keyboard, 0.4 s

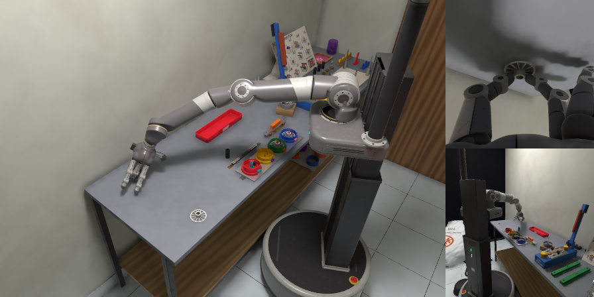R -417 1120 1229, -50 86 -3, 3 -1 -100, 21, tips 0 -23 176, 30 121 160, 0 21 178, -30 124 157. Base. Camera 1949, 0 62 78, 100 0 0

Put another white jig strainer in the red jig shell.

> d8 r35 s1 e4 x18 thumb 0 5 -3 index 0 -11 9 middle 0 -10 -5 ring 0 -7 5
